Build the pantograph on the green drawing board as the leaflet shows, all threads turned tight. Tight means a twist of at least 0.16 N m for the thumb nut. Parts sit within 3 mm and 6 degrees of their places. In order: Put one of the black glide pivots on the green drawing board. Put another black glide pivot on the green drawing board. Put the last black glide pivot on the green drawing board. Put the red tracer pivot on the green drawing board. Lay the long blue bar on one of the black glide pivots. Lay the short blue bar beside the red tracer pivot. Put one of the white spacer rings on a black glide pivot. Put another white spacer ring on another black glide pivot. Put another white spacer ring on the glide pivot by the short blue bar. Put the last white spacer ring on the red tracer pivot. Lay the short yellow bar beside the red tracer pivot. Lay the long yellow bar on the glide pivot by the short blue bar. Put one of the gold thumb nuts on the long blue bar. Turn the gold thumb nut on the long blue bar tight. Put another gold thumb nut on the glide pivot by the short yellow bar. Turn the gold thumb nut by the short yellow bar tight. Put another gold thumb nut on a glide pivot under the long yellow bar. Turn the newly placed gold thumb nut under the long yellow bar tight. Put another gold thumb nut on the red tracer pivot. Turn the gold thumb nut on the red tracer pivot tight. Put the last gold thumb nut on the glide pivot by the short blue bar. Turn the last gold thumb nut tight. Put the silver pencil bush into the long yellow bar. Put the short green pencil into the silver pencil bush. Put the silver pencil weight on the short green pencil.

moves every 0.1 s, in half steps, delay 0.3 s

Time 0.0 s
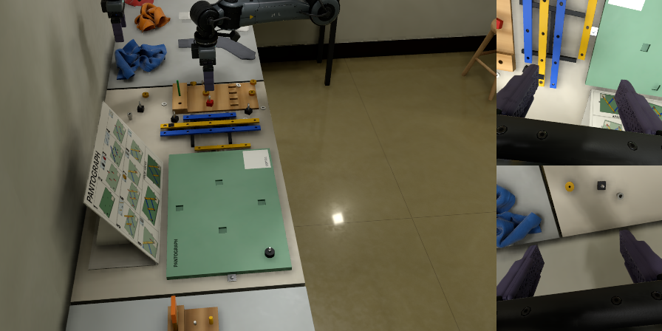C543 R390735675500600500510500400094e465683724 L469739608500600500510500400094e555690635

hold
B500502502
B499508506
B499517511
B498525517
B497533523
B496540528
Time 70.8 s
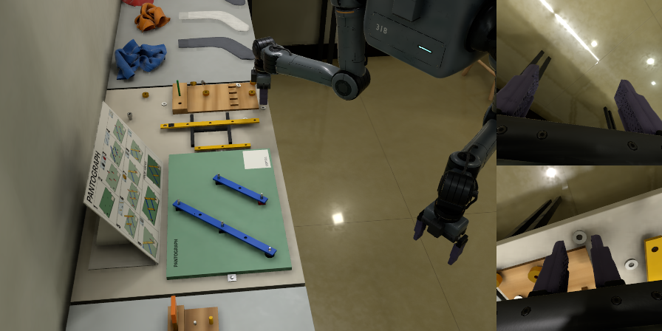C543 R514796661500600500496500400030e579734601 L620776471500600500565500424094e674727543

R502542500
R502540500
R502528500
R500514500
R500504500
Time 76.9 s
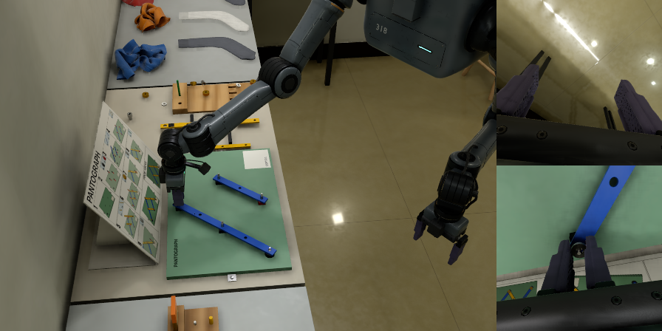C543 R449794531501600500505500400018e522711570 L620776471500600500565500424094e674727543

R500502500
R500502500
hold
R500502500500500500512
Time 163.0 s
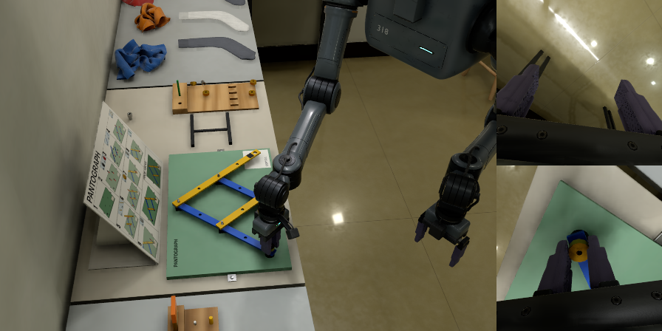C543 R516795487500600500425500434023e553724568 L620776469500600500565500424094e675726541

R500502500500562500500
hold
hold
hold
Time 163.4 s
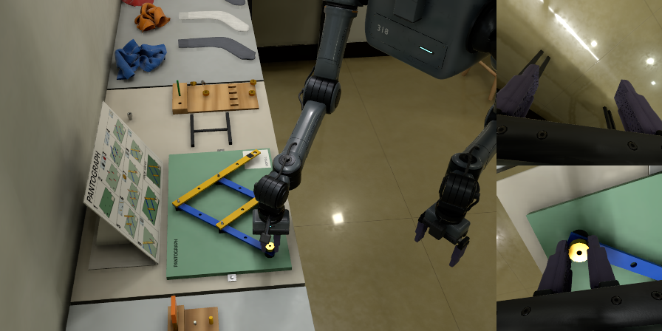C543 R515795487500600500400500509023e553724568 L621776469500600500565500424094e675726541

R500502500500500500511
hold
hold
hold
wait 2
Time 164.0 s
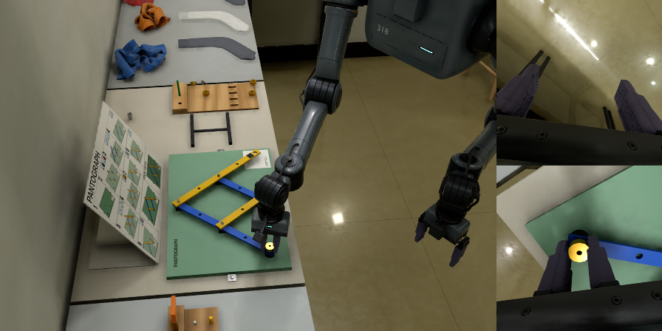C543 R515795487500600500402500519023e553724567 L620776469500600500565500424094e675726541

R500498500500476500500
R500500500500432500500
R500500500500404500500e479504513
R500500500500398500500
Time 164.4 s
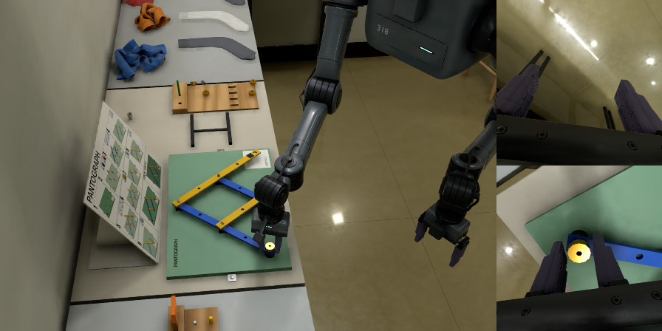C543 R515795487500600500402500519034e553724567 L620776469500600500565500424094e675726541

R498498500500398500500
R500498500500398500500
R502500500500398498500
R500502502500396498500e473488493
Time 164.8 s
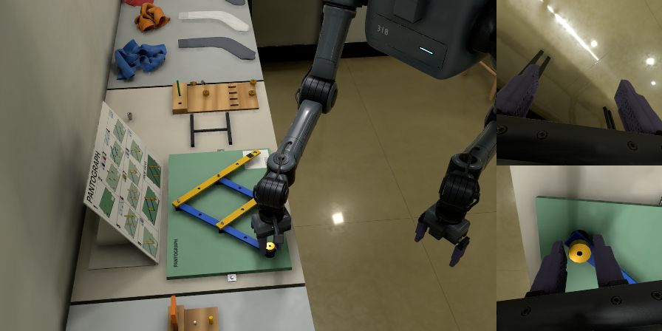C543 R515795487500600500410500456034e550724569 L620776469500600500565500424094e675727541

R498500500500398500500
R498498500500398500500
R500500500500398498500
R500500500500400498500e464474484
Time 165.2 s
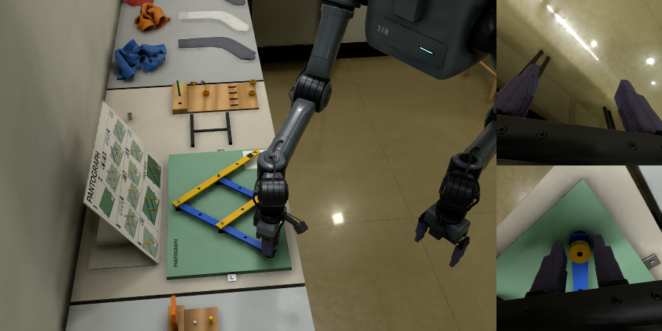C543 R516795487500600500470500405034e545723569 L621776469500600500565500424094e675727541

R500500500500398500500
R500500500502398500500
R500500502502398500500
R500498500500398498500
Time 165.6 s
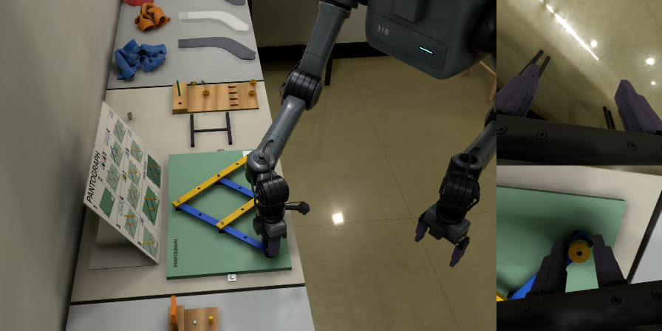C543 R516795487500600499547500412034e538718567 L621776469500600500565500424094e675726541

R498500500500398498500
R498500500500398500500
R500500500500398500500
R500498500500398500500
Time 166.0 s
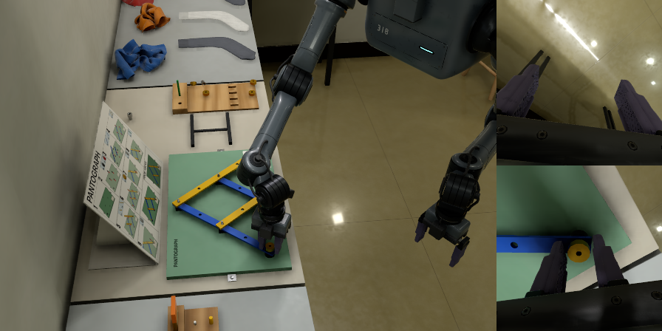C543 R516795487500600500596500472034e530712563 L621776469500600500565500424094e675726541

R500498500500398500500
R500500500500398500500
R500500498500396500500
R500500498500398500500
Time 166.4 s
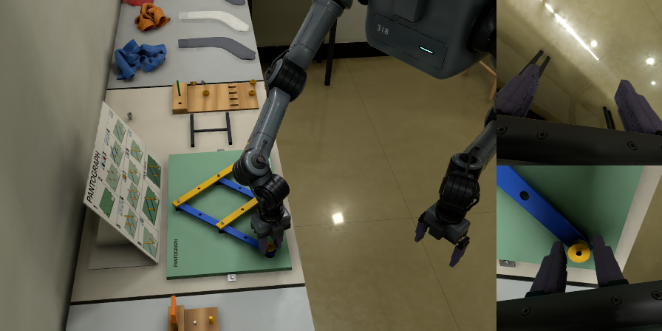C543 R515795487500600500587500550034e525707561 L621776469500600500565500424094e675726541

R500500498500398500500
R500500500500396500500
R500498500500396500500
R500498500500398500500
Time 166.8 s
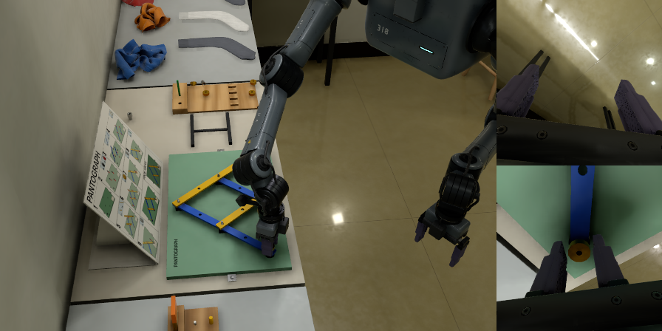C543 R515795487500600500525500597034e523702558 L620776469500600500565500424094e675726541

R500500498500398500500
R502500498500396500500
R500498500500398500500
R500500500500398500500
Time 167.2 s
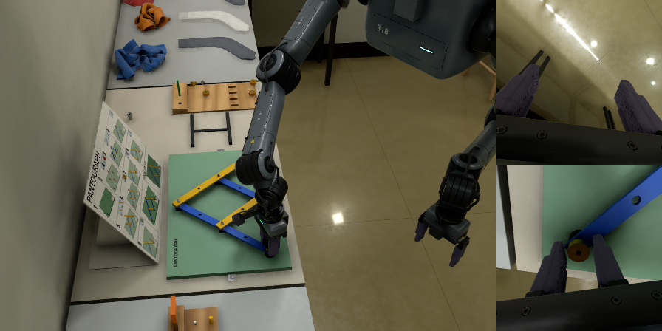C543 R515795487500600500448500585034e521697555 L620776469500600500565500424094e675726541

R500500500500396500500
R502500500500398500500
R500500500500422500500
R500500500500462500500
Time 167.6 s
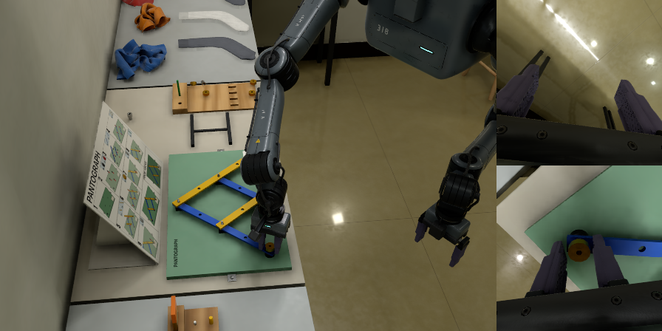C543 R515795487500600500402500522034e519693553 L620776469500600500565500424094e675726541

R500500500
hold
hold
R500500500500502500466
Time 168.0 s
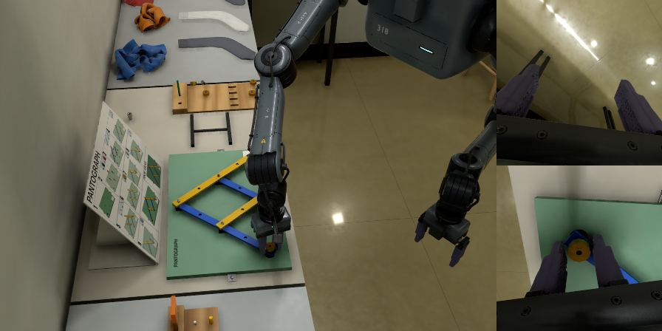C543 R515795487500600500406500466034e518690551 L620776469500600500565500424094e675726541

hold
hold
hold
hold
hold
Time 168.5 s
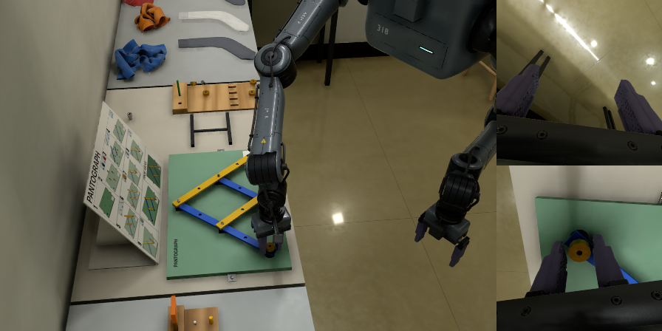C543 R515795487500600500406500467034e518690551 L620776469500600500565500424094e675726541

R500500500500524500500
R500500500500566500500
R500500500500594500500
R500500500500602500500
